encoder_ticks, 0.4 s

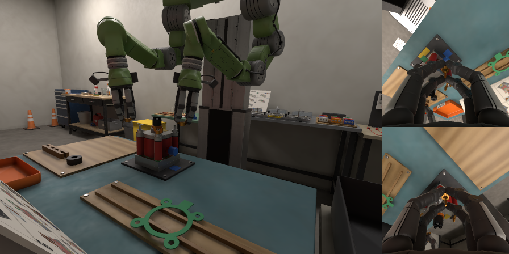R joints -12 -13 77 38 137 135 -82, 482 -84 167, -10 10 -99, -71 -70 0, 0, tips 19 -7 146, 18 7 146, -18 7 146, -18 -7 146. L joints -16 -35 65 83 133 136 11, 407 87 168, 9 -10 -99, 72 70 -1, 0, tips 19 7 146, 18 -7 146, -18 -7 146, -18 7 146. Torso joints 848. Base. Camera 889 427 263, -82 -53 -20, -55 84 3
1915,1901,2922,2482,3604,3585,1120,0,19,-7,146,18,7,146,-18,7,146,-18,-7,146,1868,1652,2787,2998,3564,3596,2168,0,19,7,146,18,-7,146,-18,-7,146,-18,7,146,848,0,0,2048

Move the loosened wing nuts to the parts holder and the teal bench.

2021,1962,2804,2460,3664,3472,1078,0,19,10,137,18,-17,133,-18,-15,133,-18,15,133,2005,1727,2674,2944,3665,3457,2117,0,19,-8,138,18,14,134,-18,15,134,-18,-15,134,847,0,0,2048
